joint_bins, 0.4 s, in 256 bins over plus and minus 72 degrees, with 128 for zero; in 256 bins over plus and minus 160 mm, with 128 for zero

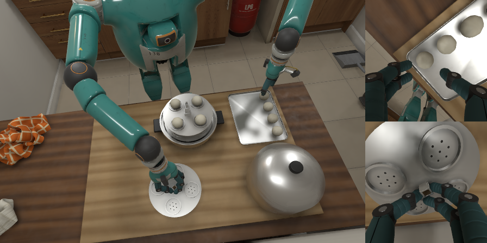R joints 99 35 -92 51 98 -54 -54, 697 -115 34, 31 14 -94, -3 99 14, 4, tips 0 -13 145, 12 14 147, -12 2 144. L joints 100 91 -96 112 -82 70 -9, 427 357 87, 0 0 -100, 65 -76 0, 45, tips 0 32 146, 12 -31 147, -12 -31 147. Torso joints 456. Base. Camera 887 -83 805, -50 8 -86, 27 96 -7

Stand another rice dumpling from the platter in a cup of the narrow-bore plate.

128 128 128 129 128 128 128 0 128 128 128 128 128 128 128 128 128 127 128 128 128 128 127 128 92 128 128 128 128 128 128 128 128 128 128 128 128 128
